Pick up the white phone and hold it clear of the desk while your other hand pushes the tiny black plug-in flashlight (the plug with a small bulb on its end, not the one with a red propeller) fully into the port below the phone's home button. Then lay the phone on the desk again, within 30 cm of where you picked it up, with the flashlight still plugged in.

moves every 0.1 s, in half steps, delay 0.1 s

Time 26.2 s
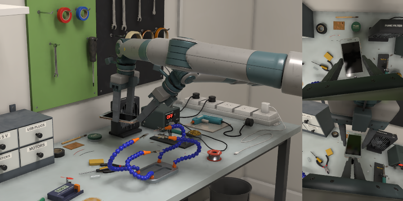C515 R494634699443574534551500586010e606592719 L477636708492600504550500587077e530561634

R497496503
hold
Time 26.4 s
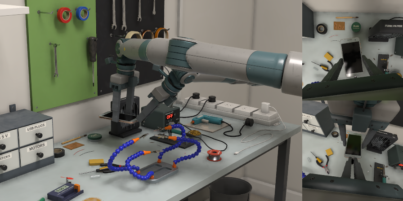C515 R494634699443575534551500586010e606592719 L477636708491600504550500587077e530561634

hold
R503496503
R506496500
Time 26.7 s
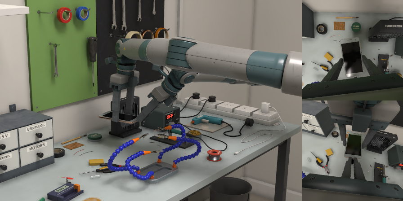C515 R494634699443575534551500586010e606592719 L477636708492600504550500587077e530561634

R512498495501500504500
R514498494
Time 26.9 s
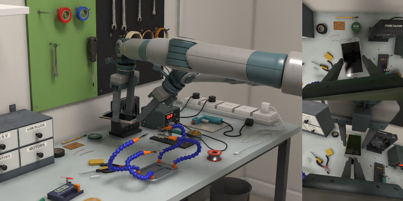C515 R494634699442574534551500586010e606592719 L477636708492600504550500587077e530561634

R510498494501500502500
R505498497
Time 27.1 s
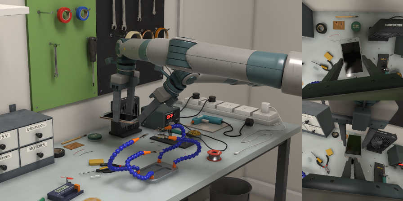C515 R495634698441573534551501586010e607593720 L477636708492600504550500587077e530562634

R499498502
R497498503
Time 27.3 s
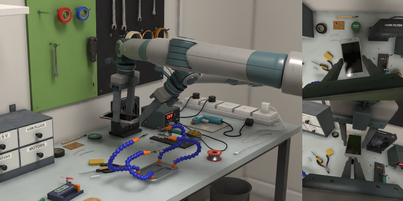C515 R495634698441573534551500586010e607593720 L477636708492600504550500587077e530562634

R496496505
R495496505
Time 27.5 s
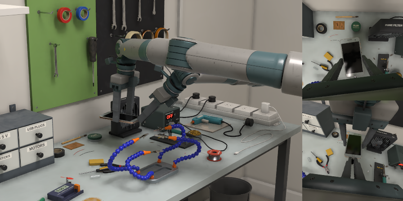C515 R494634698442574535551500586010e606593719 L477636708492600504550500587077e530562634

R495496505
R495496505
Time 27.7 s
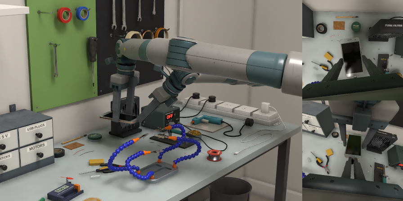C515 R494634699442574534551500586010e606593719 L477636708492600504550500587077e530561634

hold
hold
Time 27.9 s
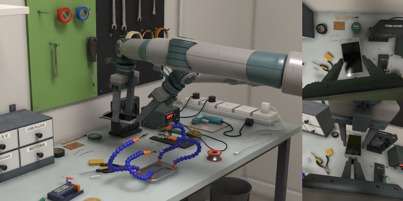C515 R494634699442574534551500586010e606593719 L477636708491600504550500587077e530561634

hold
R496496505
R494496507501500504500
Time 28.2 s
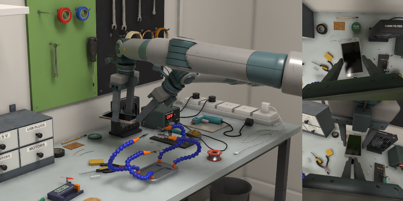C515 R494634699442574534551500586010e606592719 L477636708491600505550500587077e530561634

R492498508
R492498508503502505500
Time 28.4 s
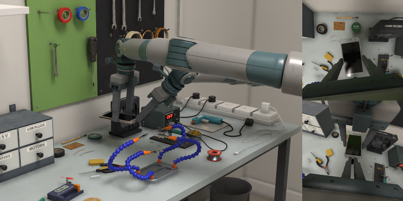C515 R493634699442574534551501586010e606593718 L476636708491600505550500587077e530561634

R491498510
R491496510
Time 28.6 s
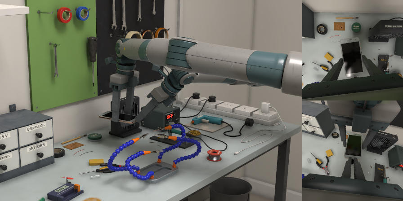C515 R492634699441573535551500586010e606593718 L476636708491599505550500587077e530561634

hold
hold
